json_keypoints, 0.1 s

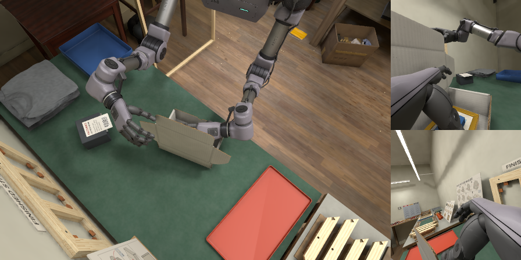R 655 -65 317, -15 86 -50, 86 36 37, 75, tips 15 1 124, 25 92 125, 5 92 125, -15 92 122, -37 89 109. L 499 20 109, -16 -69 -71, -66 61 -44, 96, tips 15 38 106, 29 -132 104, 5 -133 105, -19 -133 101, -45 -125 82. Base. Camera 935 187 1047, -41 -14 -90, -39 92 3
{"right": {"points": [673.0, -168.1, 377.0, 614.6, -82.7, 299.7, 696.3, -48.2, 335.0], "thumb": [15.0, 1.4, 124.1], "index": [24.6, 91.6, 125.2], "middle": [5.0, 92.1, 125.3], "ring": [-14.8, 92.1, 122.0], "little": [-36.9, 89.2, 108.7]}, "left": {"points": [518.1, 102.0, 194.4, 460.8, 54.9, 83.6, 537.7, -15.5, 134.6], "thumb": [15.4, 38.0, 106.3], "index": [29.0, -132.0, 104.1], "middle": [5.0, -133.2, 105.1], "ring": [-19.0, -133.5, 101.2], "little": [-45.0, -125.2, 81.5]}, "base": [0.0, 0.0, 0.000]}

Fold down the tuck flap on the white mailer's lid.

{"right": {"points": [657.6, -133.5, 375.6, 598.7, -49.1, 297.6, 679.4, -13.3, 333.8], "thumb": [15.1, 1.2, 123.8], "index": [24.2, 91.7, 125.2], "middle": [5.0, 91.7, 125.3], "ring": [-15.2, 92.0, 122.1], "little": [-37.3, 89.1, 108.7]}, "left": {"points": [514.5, 103.0, 189.9, 458.9, 53.8, 79.3, 535.5, -15.2, 132.1], "thumb": [13.1, 42.0, 103.3], "index": [29.0, -132.2, 103.9], "middle": [5.0, -133.2, 104.8], "ring": [-19.1, -133.2, 100.9], "little": [-44.9, -126.8, 79.0]}, "base": [-0.1, -0.1, 0.000]}
